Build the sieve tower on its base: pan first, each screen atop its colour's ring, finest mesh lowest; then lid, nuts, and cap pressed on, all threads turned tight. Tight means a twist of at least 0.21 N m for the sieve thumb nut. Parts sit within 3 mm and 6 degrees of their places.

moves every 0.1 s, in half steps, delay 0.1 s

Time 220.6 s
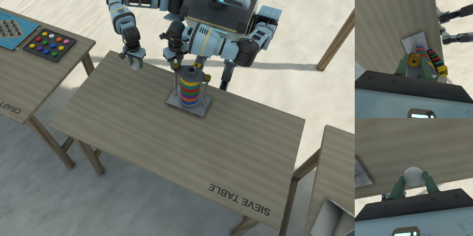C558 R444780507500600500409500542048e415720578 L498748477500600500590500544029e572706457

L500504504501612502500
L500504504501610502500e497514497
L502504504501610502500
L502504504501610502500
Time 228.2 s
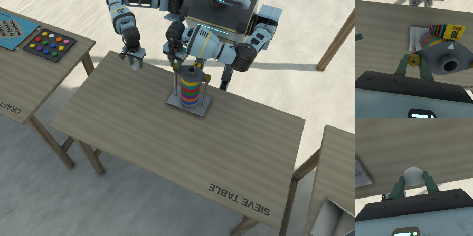C558 R444780507500600500409500542048e415720578 L498748477500600500581500442029e570711457

L502502504500534500500
hold
hold
L502502504500472500513
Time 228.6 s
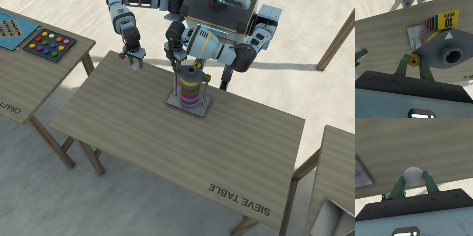C558 R444780507500600500409500542048e415720578 L498748477500600500565500424029e570712456

L502502504500442500500e503490501
L502502504500416500500
L500500500500396500500e505484502
L497500499501392502500
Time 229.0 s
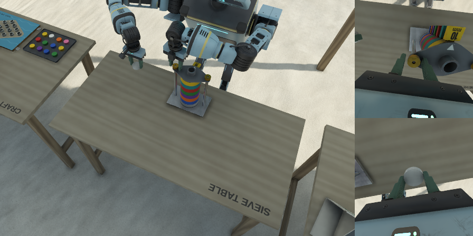C558 R444780507500600500409500542048e415720578 L498749477500600499589500454042e571710456

L500500500500390500500e503484503
L500500500502390499500
L500500500502392499500e506480504
L500500500500390500500
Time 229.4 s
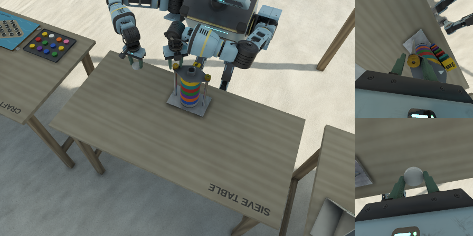C558 R444780507500600500409500542048e415720578 L498749478500600500594500535042e571707457

L500498500500390500500
L500500500500390500500e503482505
L500500500502392499500
L500500500502392499500e503478507
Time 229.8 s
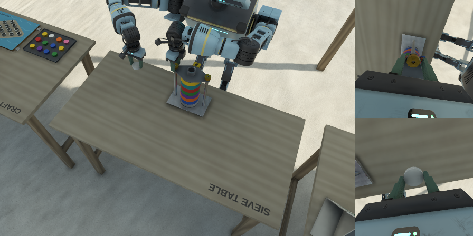C558 R444780507500600500409500542048e415720578 L498749477500600500537501593042e572703458

L500500500500390500500
L500498500500390500500e504476509
L500500500502390499500
L500500500502390499500e503474512
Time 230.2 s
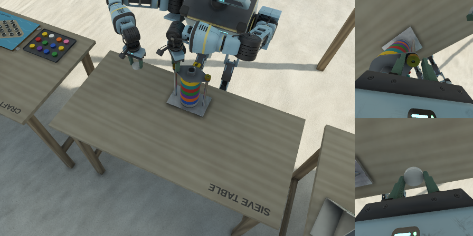C558 R444780507500600500409500542048e415720578 L498749478500600500456500590042e573698460

L500498500500390500500
L500498500500390500500
L501500502500390500500e502474514
L500500500500390500500
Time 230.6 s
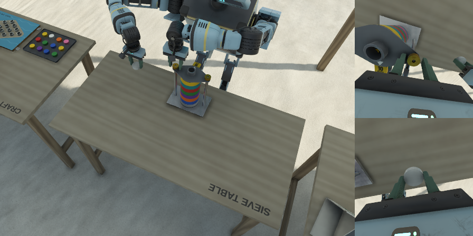C558 R444780507500600500409500542048e415720578 L498749478500600500404500528042e574693462

L500500500500390500500e502472519
L500500500502390499500
L498498501503390501500e501470522
L498498501500392500500
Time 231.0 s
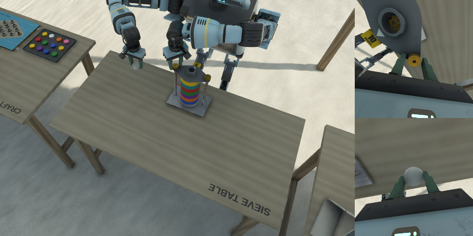C558 R444780507500600500409500542048e415721578 L498749478500600500415500448042e574687466

L500500500500394500500e498466529
L500500500500416500500e495448551
L500498500500456500500e495456546
hold
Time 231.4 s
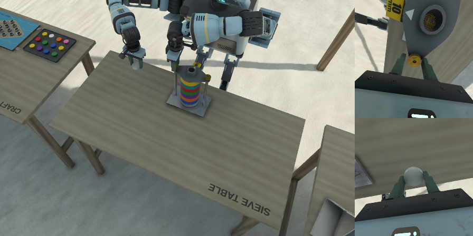C558 R444780507500600501409500542048e415720578 L498749478500600500473500404042e573678474

L500502500500498500500
hold
hold
L500500500500528500460e504520476
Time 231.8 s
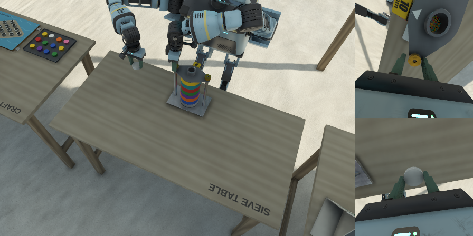C558 R444780507500600500409500542048e415720578 L498749478500600500480500402042e573676476

L501500497500556500460
L501500497500580500463
L501502502500596500500e504542461
L501502502500602500500
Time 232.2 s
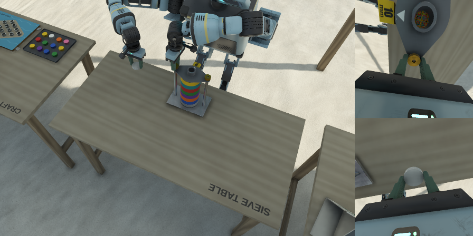C558 R444780507500600500409500542048e415720578 L498749477500600500445500416031e574681471

L503502501500604500500
L503502501500604500500
L503502501500604500500e501526482
L503502501500606500500
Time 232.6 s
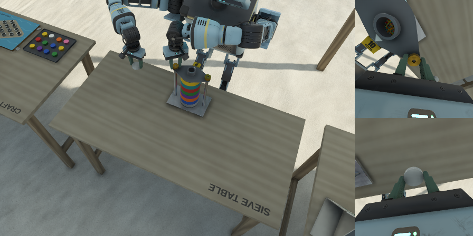C558 R444780507500600500409500542048e415720578 L498748477500600500402500479032e574690464

L503502501500604500500
L502502499498604501500e500524487
L502502499498606501500
L503502501500606500500e499522489
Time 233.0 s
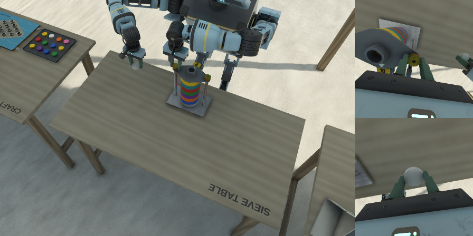C558 R444780507500600500409500542048e415720578 L498748477500600500416500554031e574695461

L502502499500606500500
L499502498500606500500e499516494
L499502498500606500500e500510496
L500502500500608500500
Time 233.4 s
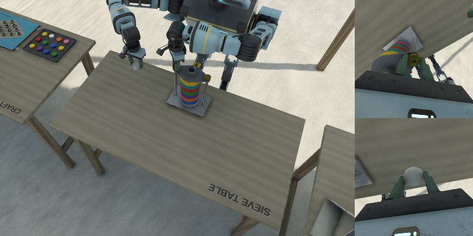C558 R444780507500600500409500542048e415721578 L498749477500600499479500598031e573699459

L500502500500608500500e499516494
L500502500500606500500
L498500501500606500500
L499500503500606500500e494518496
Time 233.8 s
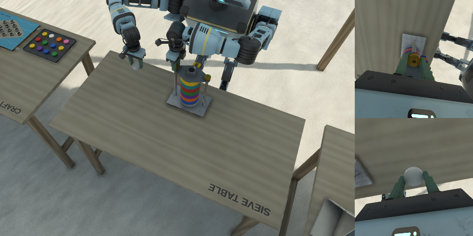C558 R444780507500600500409500542048e415720578 L498749477500600500555500583032e573703458

L501502502500608500500
L501502502500606500500e498514496
L501502502500604500500
L501500502500606500500
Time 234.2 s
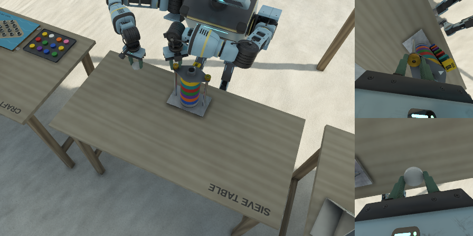C558 R444780507500600500409500542048e415720578 L498749477500600500598500520031e572707457

L500500500500608500500e495516498
L500500500499606503500
L500500500499602503500e501508497
L500502500500588500500
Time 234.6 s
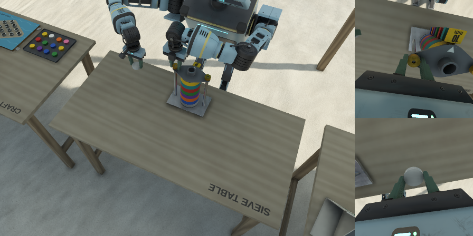C558 R444780507500600500409500542048e415720578 L498749477500600500583500444032e571710456

L500500500500568500500
L500500500501540502500
hold
L500500500500502500500
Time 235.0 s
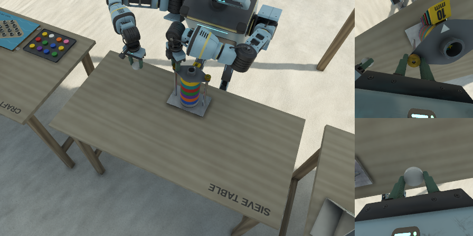C558 R444780507500600500409500542048e415721578 L498749477500600500545500411031e570712456

hold
hold
L500500500500518500500
L500500500500536500500
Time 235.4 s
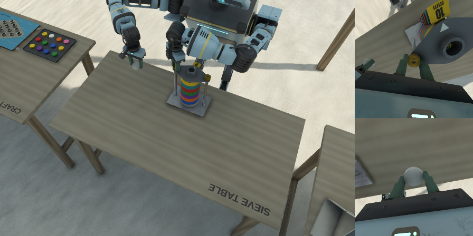C558 R444780507500600500409500542048e415721578 L498749477500600500542500409030e570712456

L500500500500546500500
L500500500500554500500e500500500
L500500500500538500500
hold
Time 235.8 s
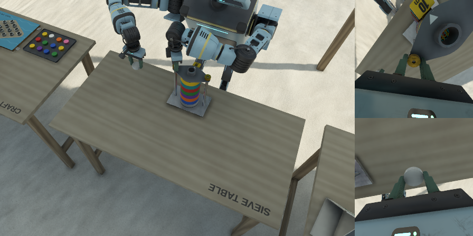C558 R444780507500600500409500542048e415720578 L498749477500600500511500401032e570713456

hold
hold
L500500500500478500511
L500500500500450500500
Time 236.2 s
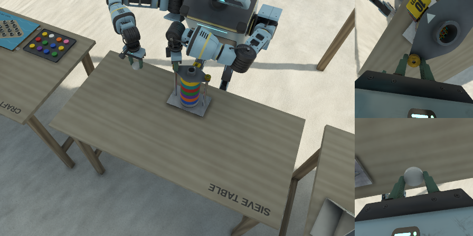C558 R444780507500600500409500542048e415720578 L498749477500600500511500401031e570713456

L500500500500426500500
L500500500500410500500e501488502
L500500500500402500500
L500500500500402500500e505484502
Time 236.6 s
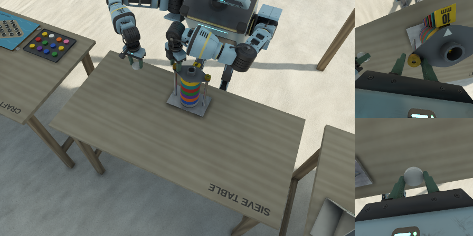C558 R444780507500600500409500542048e415720578 L498749477500600500565500424042e570711456

L500500500500402500500
L501500502502404499500
L500500500502418499500e505486502
L499500498500436500500
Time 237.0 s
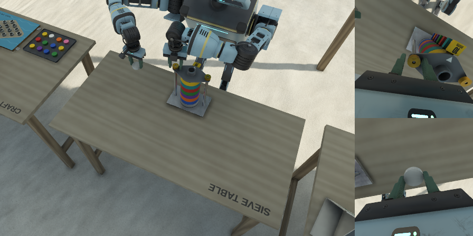C558 R444780507500600500409500542048e415720578 L498749477500600500599500486042e571709457

L500498500500464500500
hold
L500500500
hold
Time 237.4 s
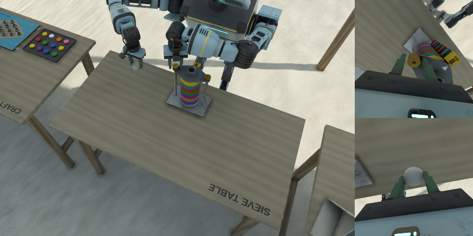C558 R444780507500600500409500542048e415720578 L498749477500600500600500508042e572707457

L500500500500504500460
L500500500500520500460
L500500500500538500462
L500500500500548500500
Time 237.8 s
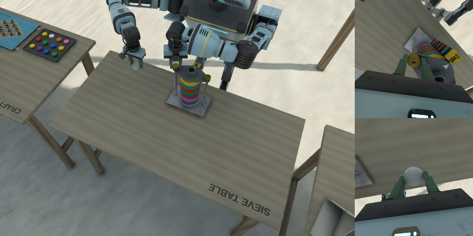C558 R444780507500600500409500542048e415720578 L498749477500600500600500498032e571707457

L500500500500546500500
L500500500500528500500
hold
hold
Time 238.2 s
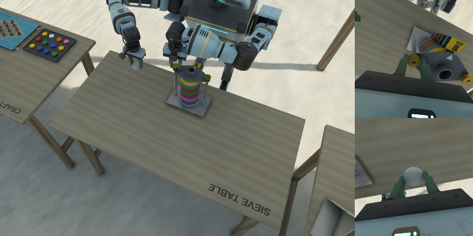C558 R444780507500600500409500542048e415720578 L498749477500600500596500473031e571709457

L500500500498518501500
L500500500498538501500e500500500
L500500500500550500500
L498500501500550500500
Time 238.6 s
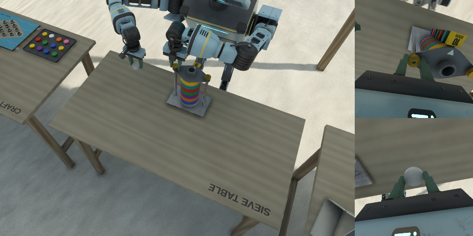C558 R444780507500600500409500542048e415721578 L498749477500600499590500456030e571709457

L498500501500536500500
hold
hold
hold
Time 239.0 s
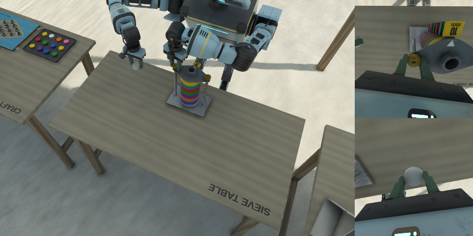C558 R444780507500600500409500542048e415721578 L498749477500600500579500439031e570711457

L501500502501502502518
hold
hold
hold
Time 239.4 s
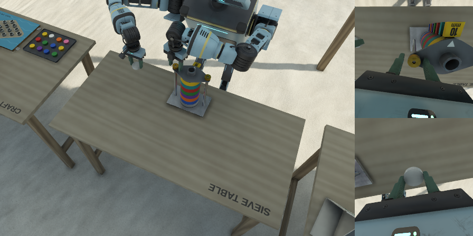C558 R444780507500600500409500542048e415721578 L498749477499600500579500438049e571711456

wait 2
R505494497 L500492500
R516482491 L500476500
R531466481 L505460497e505470506
R547452474 L518454492499498498500e518456505
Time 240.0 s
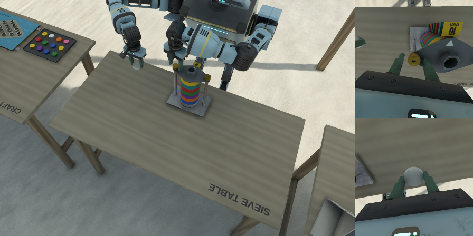C558 R446778506500600500409500542048e416720577 L498746477499600500579500438049e571710457

R559438466 L541456483500494500500e541452494
R565432464 L569466473500490500500e564472477
R569426459 L589476463500488500500e583490466
R570426461 L599488461500486500500e602486468
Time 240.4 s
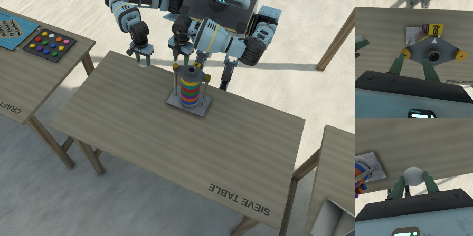C558 R457766500500600501409499542048e418712565 L506737474500600499581500442049e579701455

R571430463 L601498462502486499500e606480477
R575432461 L603504461502484499500e608492481
R576436460 L601510462500484500500e604510483
R581442461 L601516460500484500500e604520487
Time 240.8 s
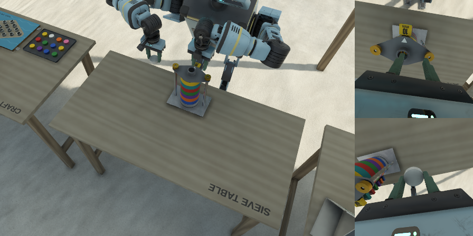C558 R473750491499600501409499542048e425701550 L528736465499600500587500451049e602699449

R585450459 L601520460501482497500e600524493
R587460455 L600522463501482497500e599526501
R590470452 L600520463500484500500e601526509
R592484451 L600522463500486500500e602532515
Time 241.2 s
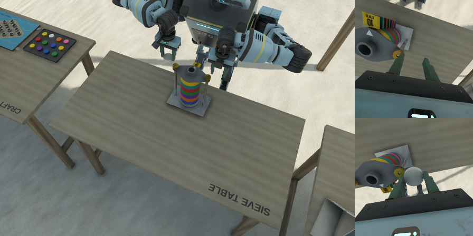C558 R491739482499600501409499542048e438692536 L551740457500600500593500463049e626704448

R588496453499502498500 L595524463500488500500e593530521
R579506457 L585524465499490498500
R563510464 L569520473499492498500
R544512475 L548518480
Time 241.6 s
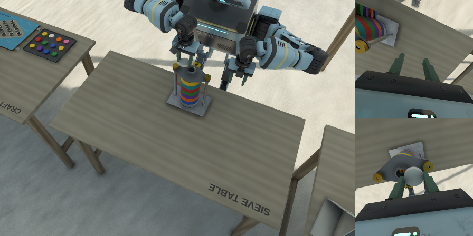C558 R511737472500600501410499543048e453688522 L571745449499600500596501472049e646711452

R526508484e526496486 L528510489500498500500
Re512494497 L511504495
L502500499
R498500501
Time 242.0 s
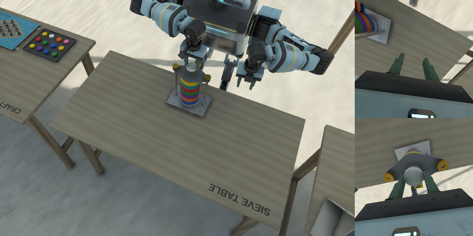C558 R517739468500600501410499543048e460688518 L579748446499600500597501474049e653714454

hold
hold
R499510503
R499518503
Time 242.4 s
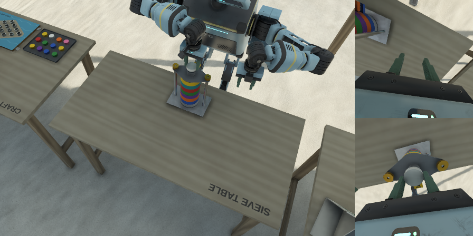C558 R517739468500600501410500543048e459688518 L579748446499600500597500474049e653714454

R498520501
R500516500
R500514500
R500512500
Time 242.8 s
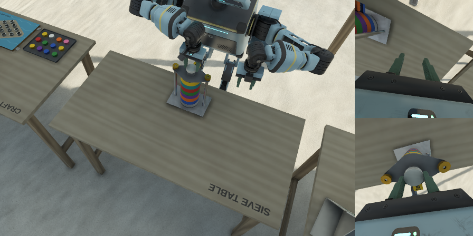C558 R517743468500600501410500543048e458690517 L579748446499600500597500474049e653714454

R500512500
R500512500
R500514500
R500514500
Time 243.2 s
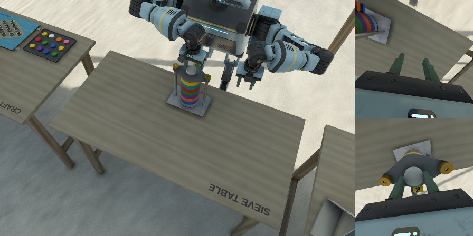C558 R517745468500600501410500543048e458691517 L579748446499600500597500474049e653714454

R500518500
R500522500
R500526500
R499528498 L499500498
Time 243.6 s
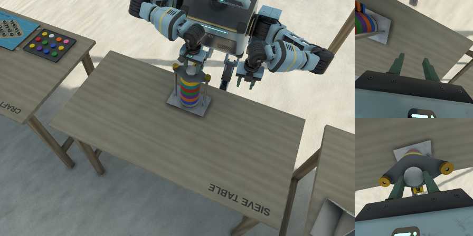C558 R517746468500600500410500543048e458692517 L579748446499600499597500474049e653714454

hold
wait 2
R497512499
R497506499
R499500498
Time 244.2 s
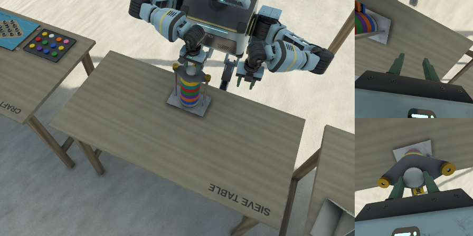C558 R517747468500600500410500543048e457692517 L579748446499600500597500474049e653714454

R499496498
R499494498
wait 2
R497494499501500502518
hold
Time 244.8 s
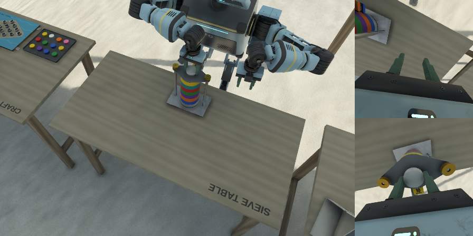C558 R517747468500600501410500543048e458692517 L578748446499600500597500474049e653714454

hold
hold
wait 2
R500492500
R500478500
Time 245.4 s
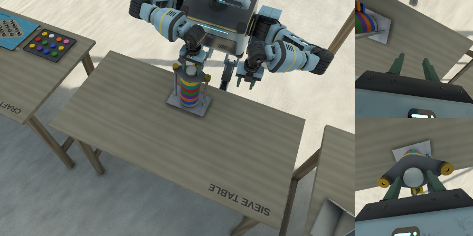C558 R517746468499600501410499543066e458692516 L578748446499600500597500474049e653714454

R497464503e503480512
R490456507e498476519
R472454515
R447458529
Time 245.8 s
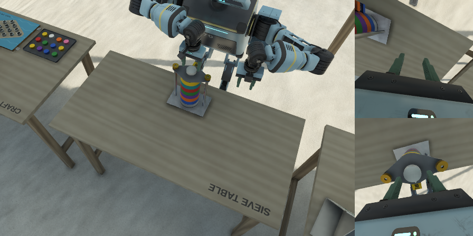C558 R516739469499600501410499543066e458688519 L579748446499600500597500474049e653714454

R428468540
R418480547e434500561
R414492548500500500500e433506566
R413502551e434514568
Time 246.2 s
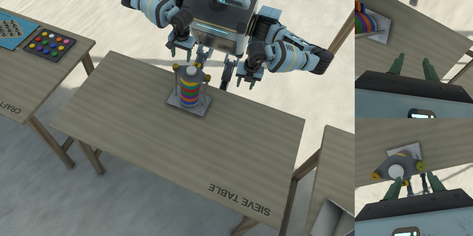C558 R502732477499600501410499543066e447687529 L578748446499600500597501474049e653714454

R415508550e437522569
R413508549e443524568
R418510547e450526567
R429512542e458526561
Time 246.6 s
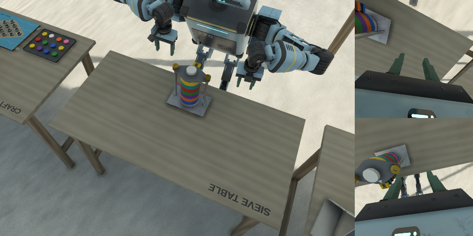C558 R483733488500600500410499543066e433691544 L578748446499600500597501474049e653714454

R446514531
R460512523
R477508513
R492502506
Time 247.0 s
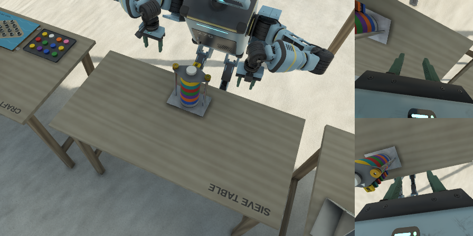C558 R470736495500600500410500543066e426697555 L578748446499600500597501474049e653714454

hold
hold
hold
hold
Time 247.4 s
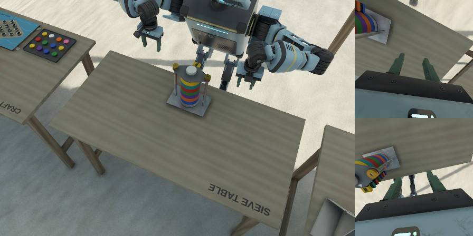C558 R469736496500600501410499543066e425697556 L579748446499600500597500474049e653714454

hold
hold
hold
hold
